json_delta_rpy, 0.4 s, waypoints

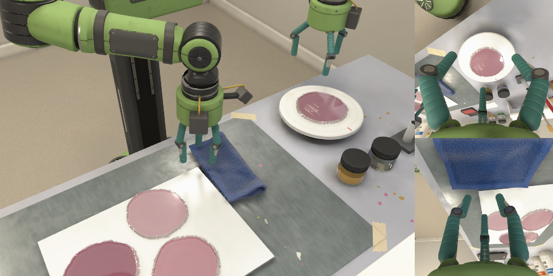R 533 -139 916, 0 -5 -100, 90 44 -2, 52. L 488 216 982, 0 0 -100, 0 100 0, 102. Camera 997 -416 1451, -62 40 -68, 54 84 0

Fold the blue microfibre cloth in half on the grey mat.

{"right": {"position": {"x": -38.1, "y": 41.8, "z": -3.3}, "rotation": {"roll": 1.6, "pitch": -1.6, "yaw": -10.4}, "grip": 0.41}, "left": {"position": {"x": 0.0, "y": 0.1, "z": 0.0}}}
